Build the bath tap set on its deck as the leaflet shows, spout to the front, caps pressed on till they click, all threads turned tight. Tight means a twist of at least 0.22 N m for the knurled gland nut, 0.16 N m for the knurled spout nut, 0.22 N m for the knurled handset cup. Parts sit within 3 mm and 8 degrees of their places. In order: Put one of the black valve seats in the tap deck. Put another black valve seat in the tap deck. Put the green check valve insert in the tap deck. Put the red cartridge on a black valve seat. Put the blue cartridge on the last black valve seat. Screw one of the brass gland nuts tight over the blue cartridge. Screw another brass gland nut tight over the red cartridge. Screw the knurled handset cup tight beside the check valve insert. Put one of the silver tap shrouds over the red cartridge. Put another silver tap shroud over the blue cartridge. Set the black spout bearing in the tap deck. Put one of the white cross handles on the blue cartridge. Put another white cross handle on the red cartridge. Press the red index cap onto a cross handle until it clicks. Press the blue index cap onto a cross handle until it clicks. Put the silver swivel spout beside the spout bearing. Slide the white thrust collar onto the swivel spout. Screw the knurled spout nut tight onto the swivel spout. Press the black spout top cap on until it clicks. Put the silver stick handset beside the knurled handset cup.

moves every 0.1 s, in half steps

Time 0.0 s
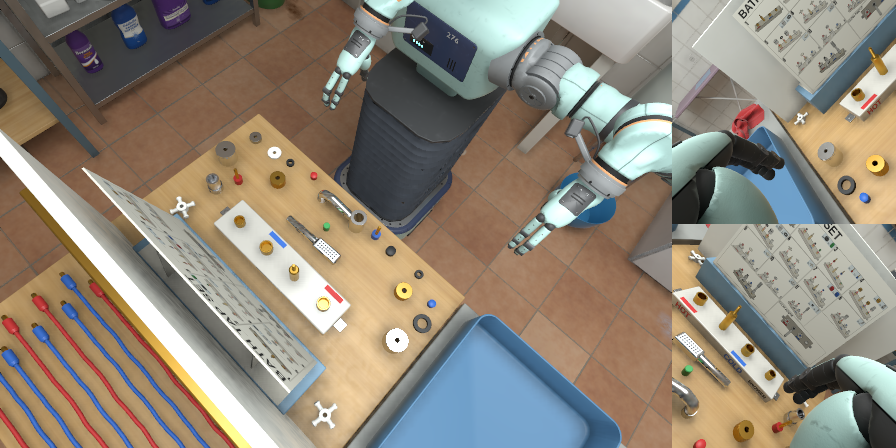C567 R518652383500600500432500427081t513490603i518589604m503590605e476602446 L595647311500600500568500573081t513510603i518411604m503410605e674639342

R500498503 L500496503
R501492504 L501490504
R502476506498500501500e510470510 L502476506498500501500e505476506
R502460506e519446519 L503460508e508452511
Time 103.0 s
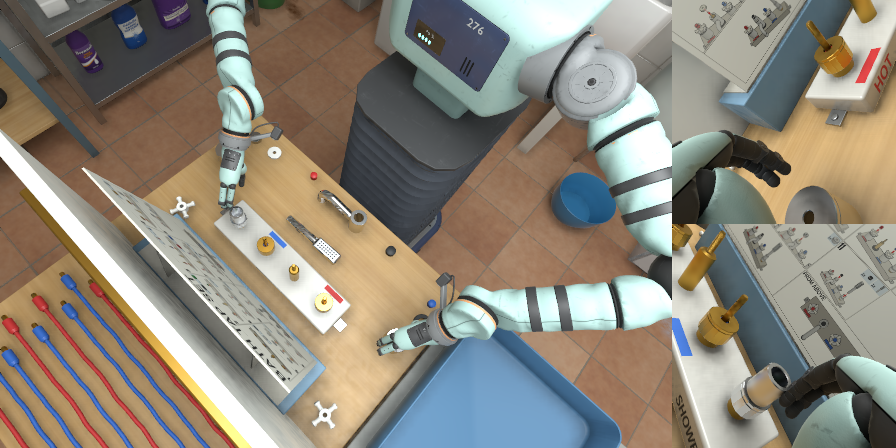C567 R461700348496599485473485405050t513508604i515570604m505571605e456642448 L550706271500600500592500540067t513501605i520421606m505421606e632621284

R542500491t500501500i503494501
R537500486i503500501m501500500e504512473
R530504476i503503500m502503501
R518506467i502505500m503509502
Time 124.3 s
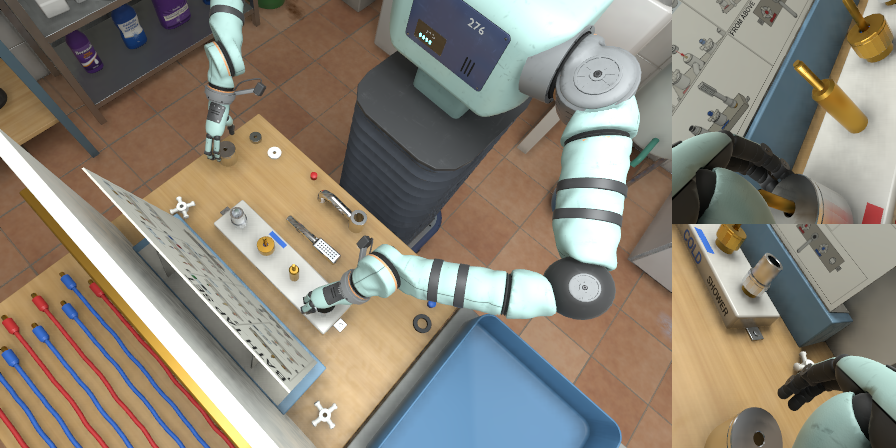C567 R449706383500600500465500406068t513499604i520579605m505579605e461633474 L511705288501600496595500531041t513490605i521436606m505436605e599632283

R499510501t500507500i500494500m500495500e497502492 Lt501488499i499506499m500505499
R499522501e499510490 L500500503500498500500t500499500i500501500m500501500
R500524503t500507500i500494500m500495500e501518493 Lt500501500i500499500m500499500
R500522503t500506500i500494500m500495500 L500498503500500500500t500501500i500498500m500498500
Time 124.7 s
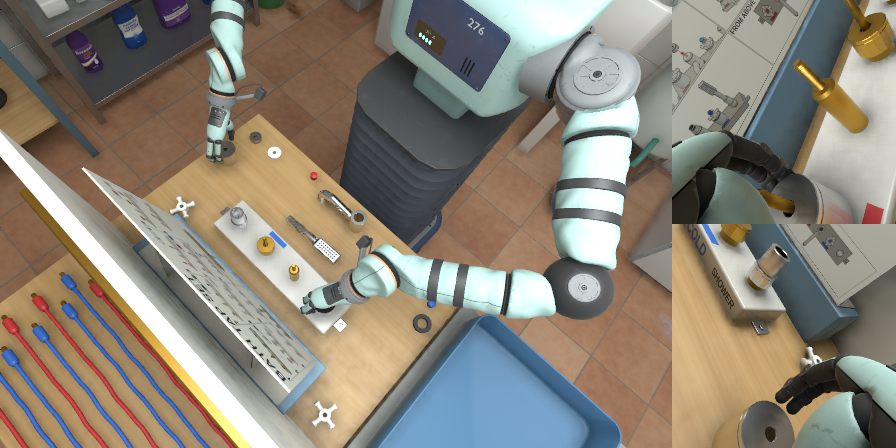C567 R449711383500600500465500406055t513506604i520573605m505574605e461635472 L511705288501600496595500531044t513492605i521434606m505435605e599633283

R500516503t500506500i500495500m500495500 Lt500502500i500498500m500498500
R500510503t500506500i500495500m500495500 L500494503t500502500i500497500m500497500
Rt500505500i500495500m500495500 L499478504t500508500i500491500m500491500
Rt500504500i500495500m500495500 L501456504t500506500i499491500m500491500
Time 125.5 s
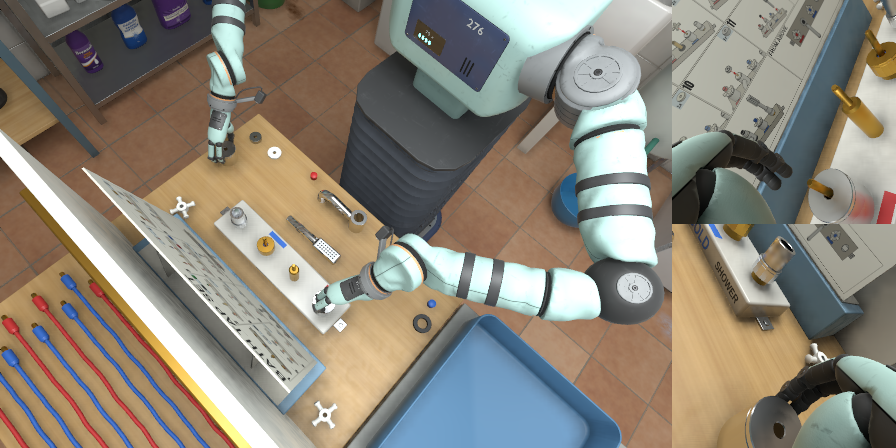C567 R449713383500600500465500406043t513511604i520567605m505567605e461637472 L520691287501600496594500533060t513497605i520424606m505425605e607623281

Rt501524496i499489499m500491498 L605518488503484500500e592482504
R500496500t502522496m500490498 L606528490503482500500e592496512
R500480500t502522495i499487498m500489497 L603534490503482500500e588498517
R504460493 L600536490501482501500
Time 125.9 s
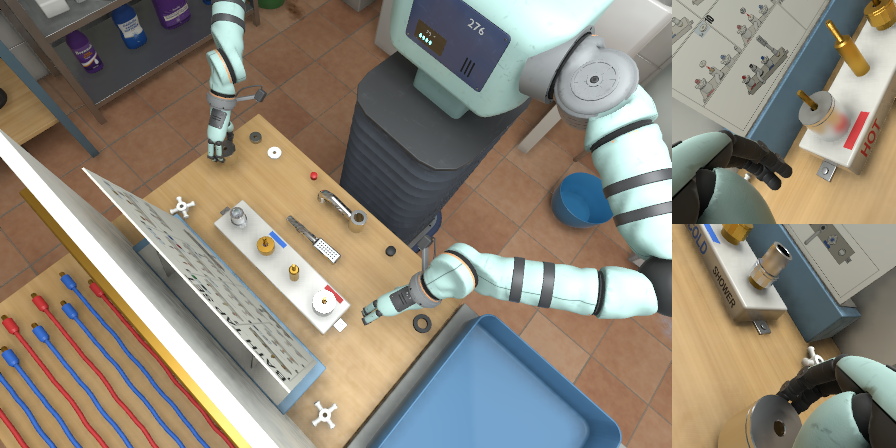C567 R449710383500600500465500406041t512513604i521567605m505567605e461636472 L544697284500600499589500546060t513497605i520424606m505425605e627621283

R517446466499498499500 L598542490500482500500
R528436438499496499500i498487498 L593546491501484499500
R535438422500494500500 L583546493503486500500
R539444418500492500500 L569544493501490501500
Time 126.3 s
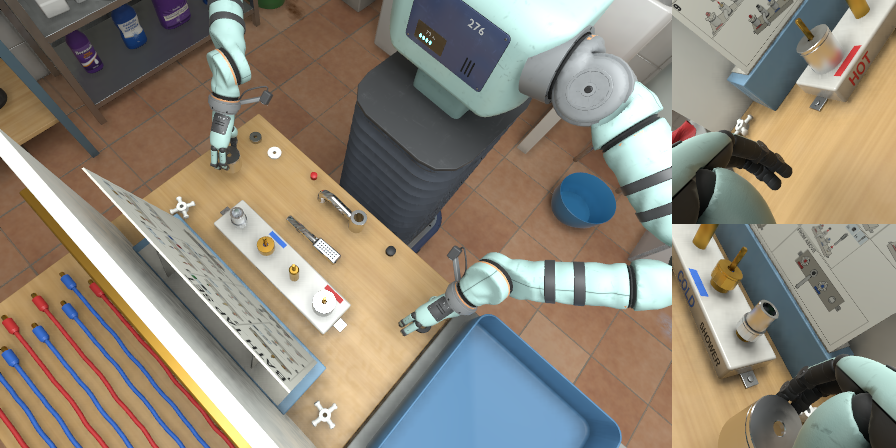C567 R456697368500600500468500405041t512513604i520567605m505566605e457635465 L563708282500600500583500556060t513497605i520424606m505425605e641621288

R542448415500490500500 L545538497500494500500
R542452412499490499500 L523528500
R542456412499492499500 L507514501
R542460412500490500500
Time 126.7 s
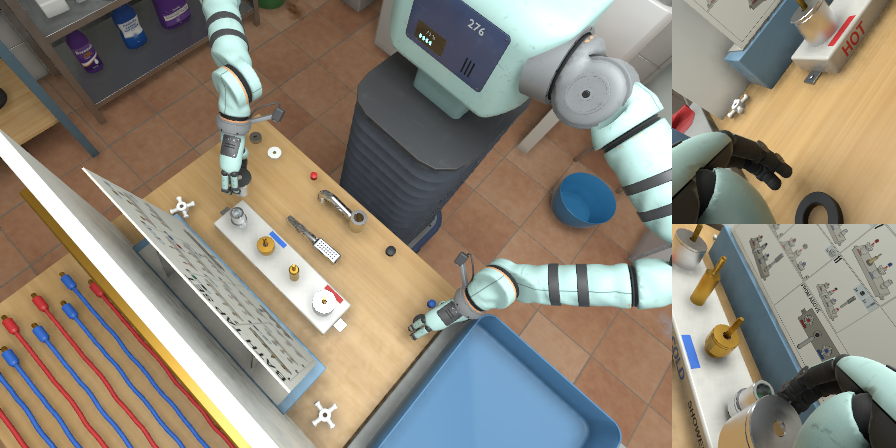C567 R465687348500600500475500403041t512513604i520567605m505566605e454637447 L568713281500600500582500557060t513497605i520424606m505425605e645623290

R543462411499490501500
R545466409497490500500
R546476408499492499500
R542492412500494500500t503522496m500489498
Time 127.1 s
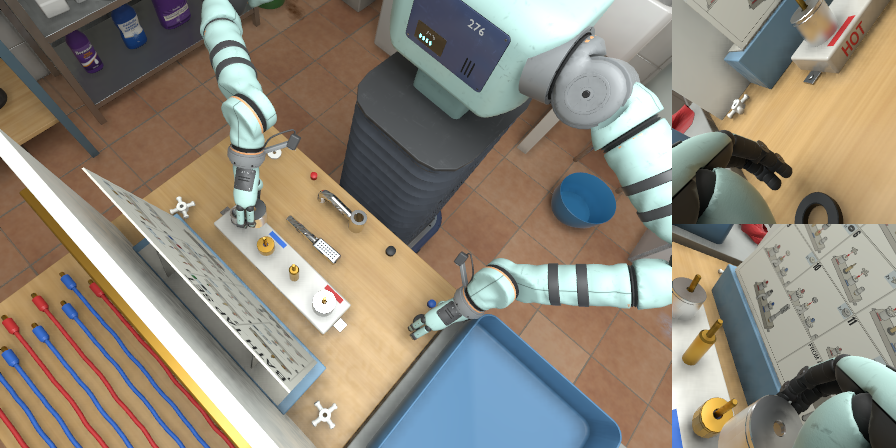C567 R475681327500600501481501402041t512513604i520567605m505566605e456638425 L568713281500600500582500557060t513497605i520424606m505425605e645623290

R531524438499494501500 L500498503
R517550466497496500500
R506550489497498500500
R500538503
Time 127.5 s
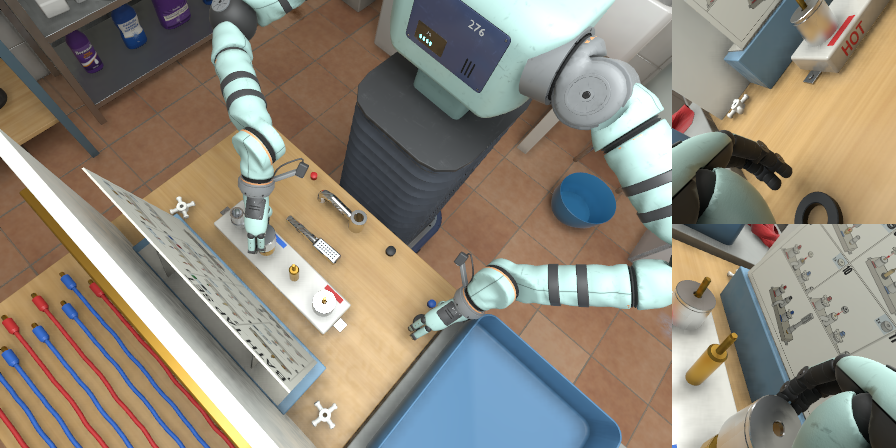C567 R478691320500600500484500401041t513513605i520567605m505566605e461643415 L568713281500600500582500557060t513497605i520424606m505425605e645623290

R500520506
hold
hold
hold
R497508506
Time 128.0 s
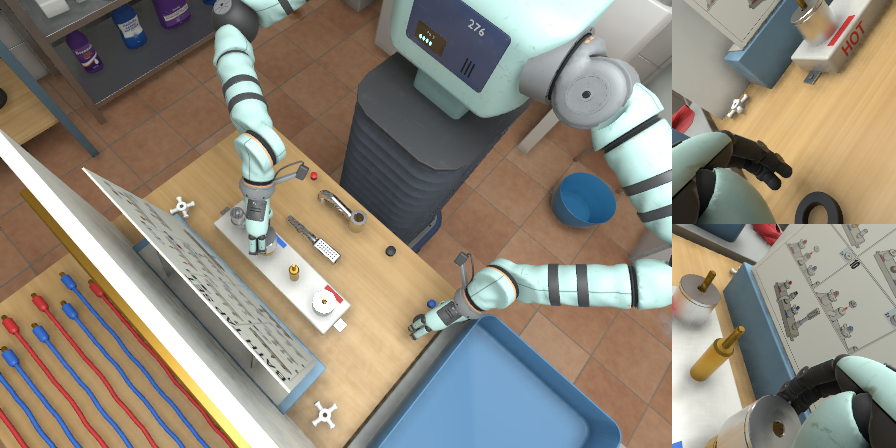C567 R478692320500600500484500401041t513513605i520567605m505566605e461644415 L568713281500600500582500557060t513497605i520424606m505425605e645623290

R497516506501500499500
R499516504
R499514504
R499510504
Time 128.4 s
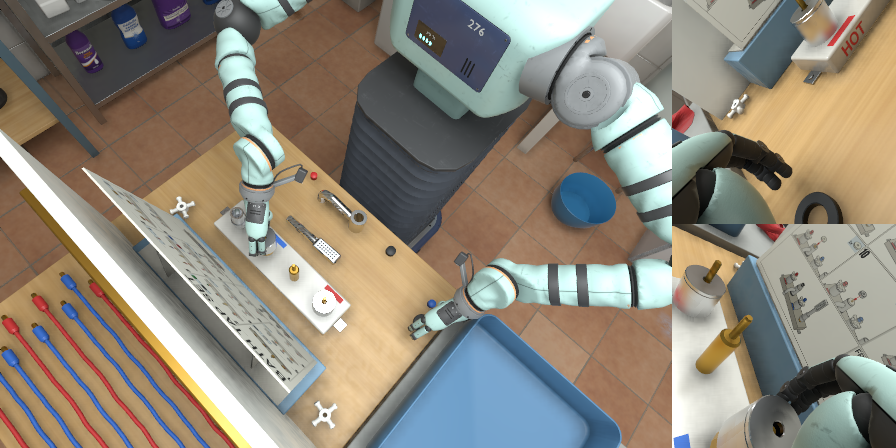C567 R478696320501600501484501401041t513513605i520567605m505566605e462646416 L568713281500600500582500557060t513497605i520424606m505425605e645623290

R500506503
hold
hold
hold
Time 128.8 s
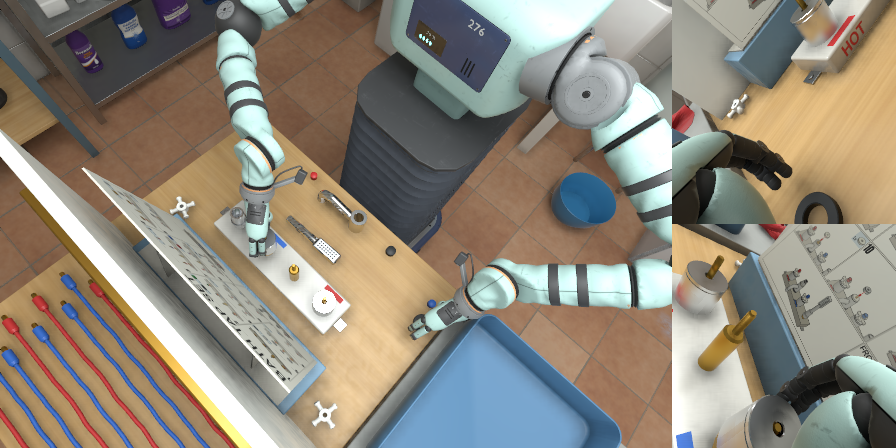C567 R478697320501600501484501401041t513513605i520567605m505566605e462647416 L568713281500600500582500557060t513497605i520424606m505425605e645623290

R499512501
R499526501
R500528503
R499526504
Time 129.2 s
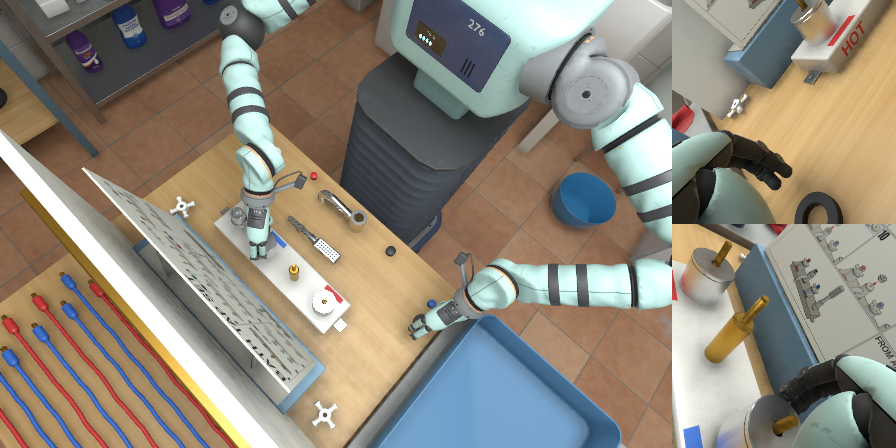C567 R478703320501600501484501401041t514513605i520567605m505566605e464649415 L568713281500600500582500557060t513497605i520424606m505425605e645623290

R500518503
R500510503
hold
R500500503
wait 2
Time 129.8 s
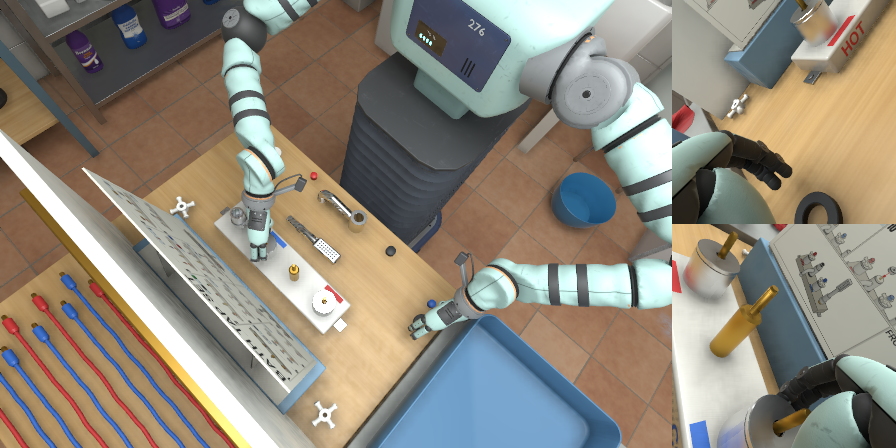C567 R478705320501600501484501401041t514513605i520567605m505566605e465650415 L568713281500600500582500557060t513497605i520424606m505425605e645623290

Rt500512498i499493499m500495499 L500508503t500496500i500504500m500505500
Rt500499500i500499500m500499500 L500520503
Ri500501500m500501500 L499524501m500505500
Rt500499500i500502500m500502500 L499520501t500496500i500504500m500505500
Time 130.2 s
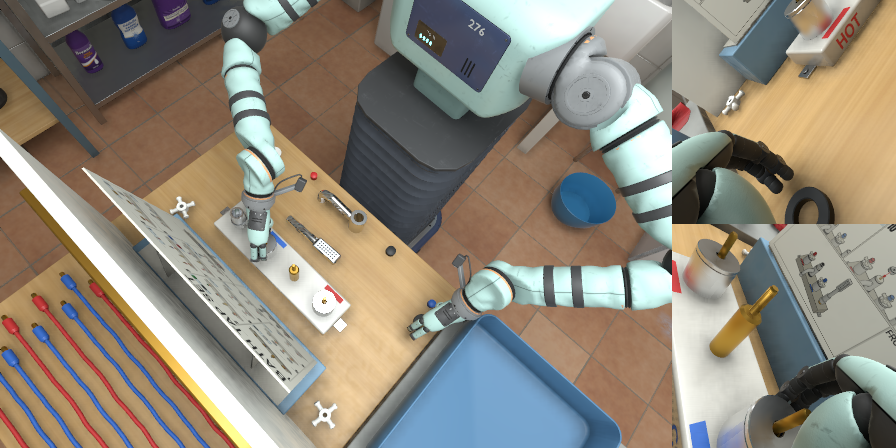C567 R478705320501600501484501401044t514510605i520568605m505566605e465650415 L568717281500600500582500557053t513494605i520428606m505429605e644627290

Rt500499500i500503500m500503500 L500514503m500505500
R500494503t500498500i500503500m500503500 L500508503t500496500i500504500m500505500
R500476503t500496500i500504500m500503500 Lt500496500i500504500m500505500
R499454504i500501500 Li500504500m500505500
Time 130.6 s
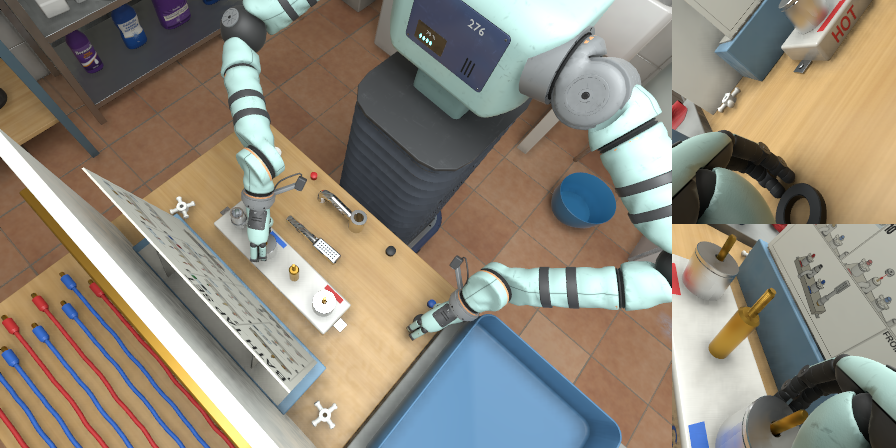C567 R478703320501600500484501401049t514509605i520571605m505570605e464649416 L568719281500600500582500557046t513491605i520431606m505434605e644628290

R493432513t499498500 Lt500496500i500505500m500505500
R486420526t499500500e472454514 Lt500496500i500505500m500505500
R465440552500504500500e468460541 Lt500495500m500505500
R447472579500506500500e469474571 Lt500500499i500505500m500501500
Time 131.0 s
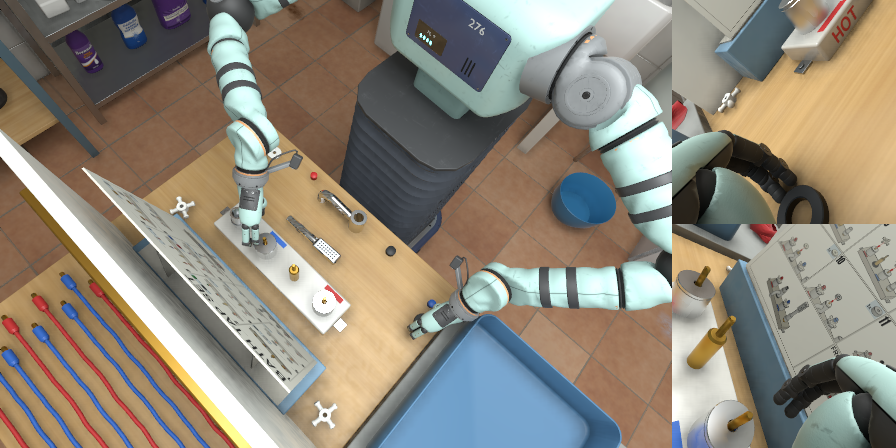C567 R474689326500600500483500401051t513507605i520571605m505571605e458641422 L568719281500600500582500557040t513490605i520434606m505439605e644628291

R434494587501506499500 Li500506500
R425502584500506500500 Li500506500m500499500
R418510577500508500500 Li500507500
R411516564500508500500 L501500504t500500501i500507500
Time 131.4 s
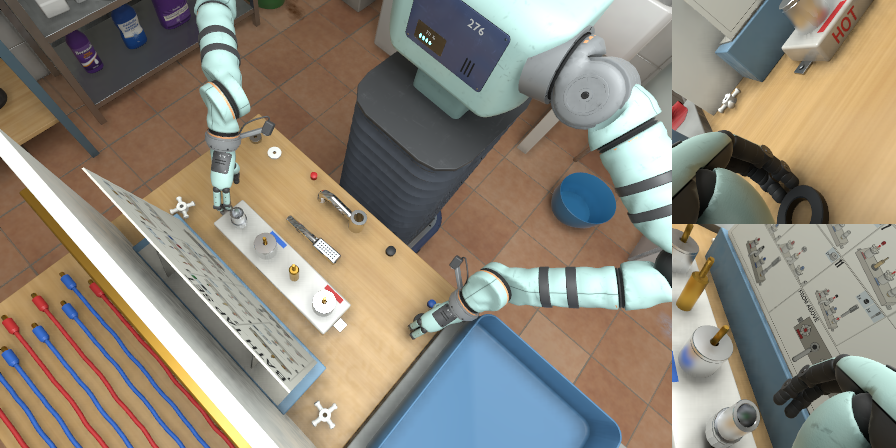C567 R458689344500600500478500402051t513507605i520571605m505571605e454637441 L567719281499600500582501557039t513490604i520438606m505438605e644628290

R405524547500508500500 L499484504i500508500
R401530532500508500500 L492464506t500495500i500504499m500502499
R404542512500508500500 L465444513500502500500t501485498i499504498m500506498
R412552492500508500500 L438434523500506500500t501477496i499507497m500509497e466474480
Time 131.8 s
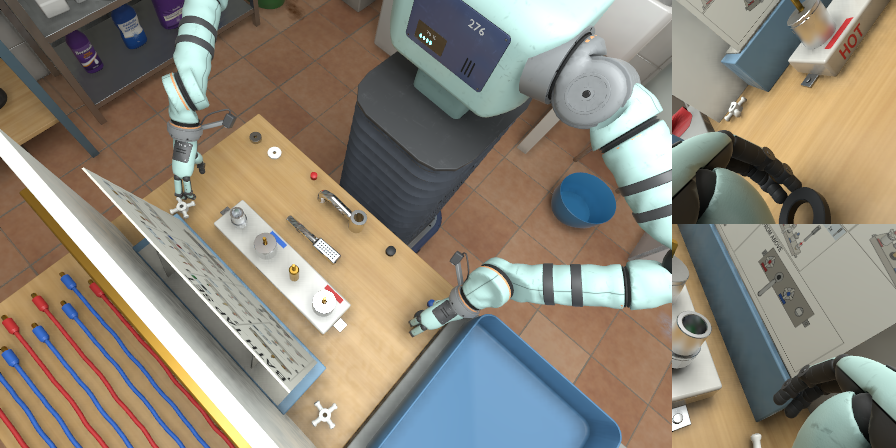C567 R437696350501600500472500404051t513507605i520571605m505571605e454637444 L564712282500600500582500557037t513490604i521441606m505440605e643625289

R432562480500506503500 L422436527501510499500t502478496i498510497
R456566479500504503500 L415440529500512500500i498512497m500509497
R479556487 L412442531500514500500
R494538494 L412444531500516500500t502486498i499509498m500506499
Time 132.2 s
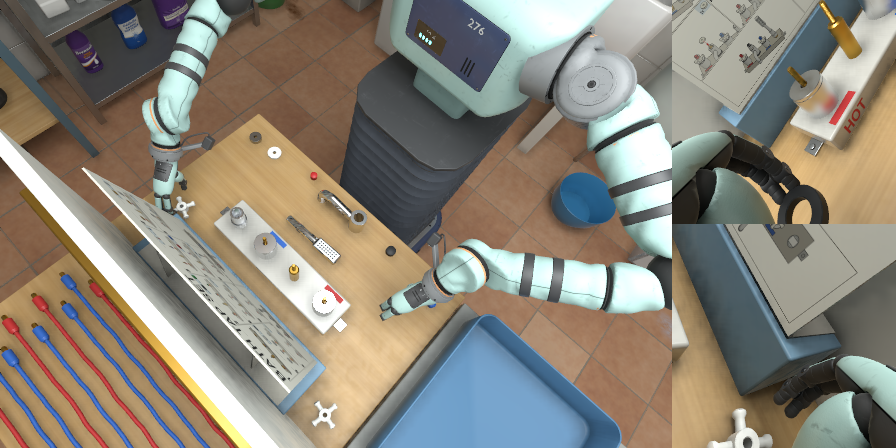C567 R426710347501600500469500405051t513507605i520571605m505571605e457644435 L546699288500600500587500549034t512488604i520441605m505441604e631623284

R500520500 L411448533500516500500
L410450534500516500500
L408454533500516500500
L407458532500516503500e422490493
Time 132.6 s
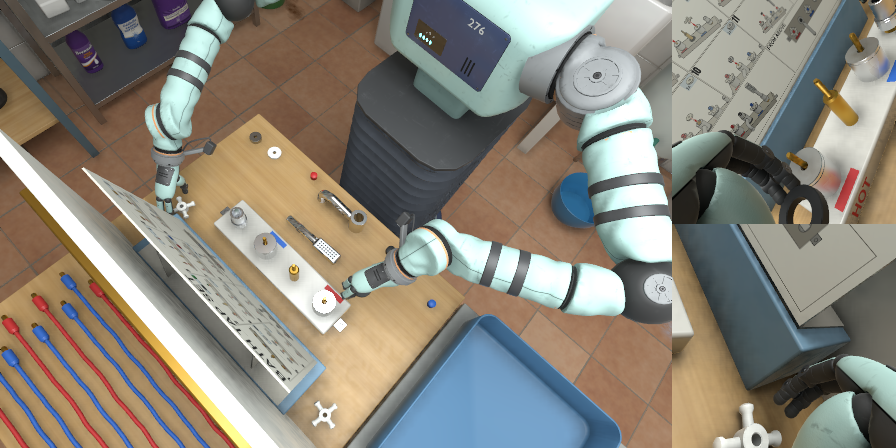C567 R426712346500600500469500405051t513507605i520571605m505571605e458645433 L526688294501600500593499538035t513488604i520441605m505441605e614622281

L405464533500516503500
L405470533500516500500t501483498i499510498m500507498
L404482534500514500500t501482497
L408498533499512501500t502480496i498511497m499508497
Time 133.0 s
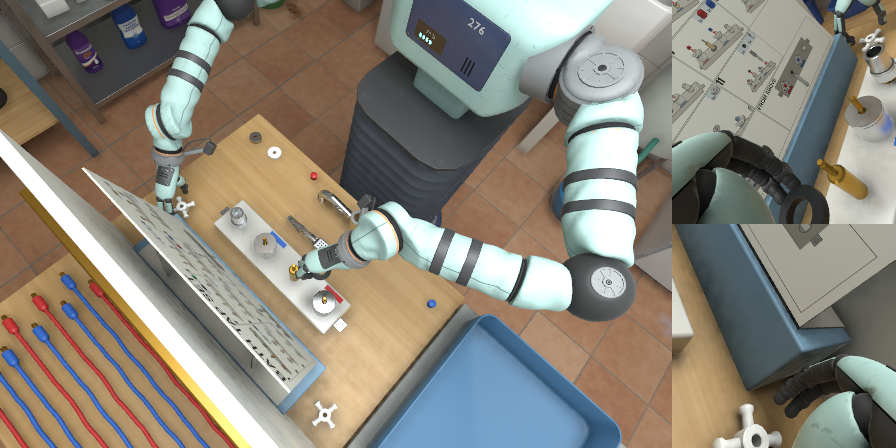C567 R426712346500600500469500405051t513507605i520571605m505571605e458645433 L505682301501600500596499527035t513488604i521441606m506441605e594621282

L434528524499510501500t502479496i498512497
L463554514500508503500
L487552507
L500538503
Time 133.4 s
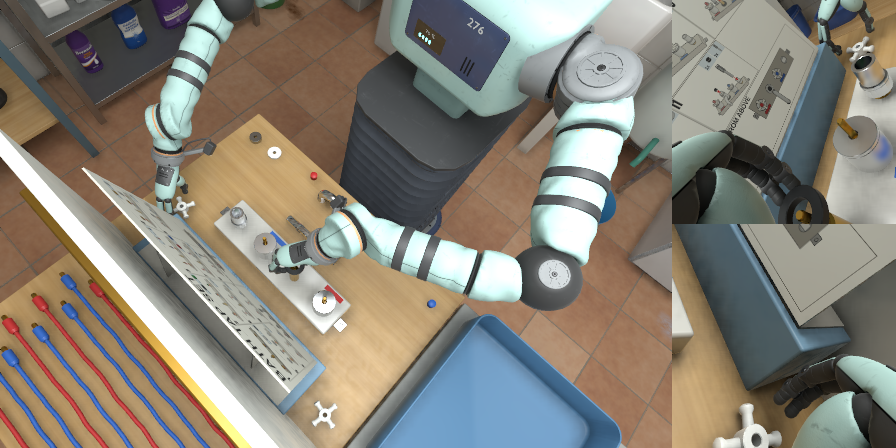C567 R426712346500600500469500405051t513507605i520571605m505571605e458645433 L494691305500600500598500521034t513488604i520441606m505441605e584628286

L501520501500500500500t502482497i498510498m500506498
Lt502485498i499509498m500505499
hold
L501498504i499509498
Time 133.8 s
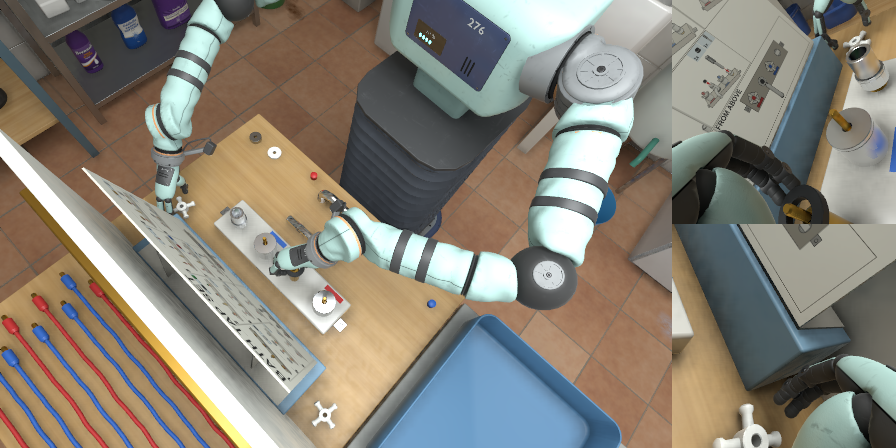C567 R426712346500600500469500405051t513507605i520571605m505571605e458645433 L494694304500600500598500521035t513488604i521440606m505441605e584630286

Lt501485498
L499504501494500503500
L499512501492500506500
L499514501494500506500
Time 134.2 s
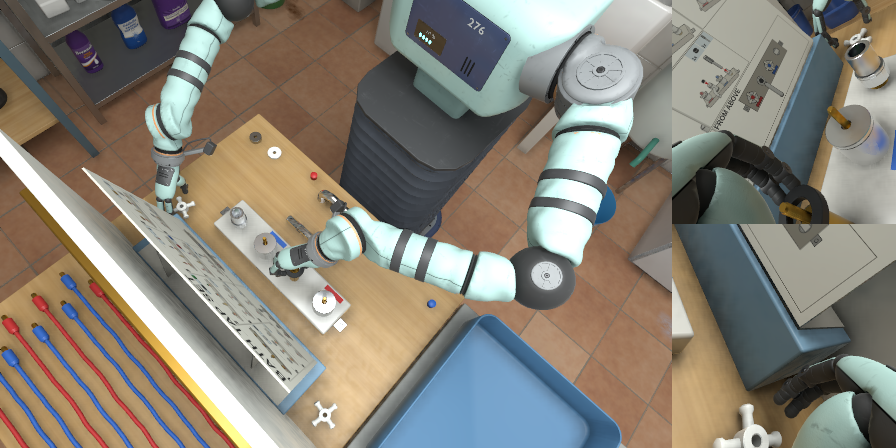C567 R426712346500600500469500405051t513507605i520571605m505571605e458645433 L494695304498600497598502521035t513488604i520440606m505441605e585632287

L499510501
L500508503
L500504503
hold
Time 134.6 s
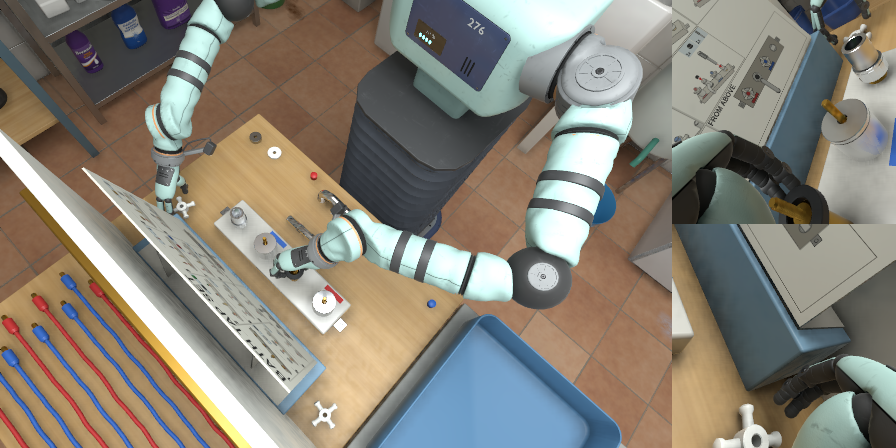C567 R426712346500600500469500405051t513507605i520571605m505571605e458645433 L494698304497600496598504521035t513488604i520440606m505441605e585634287

hold
L500512503
L500526503
L500534503
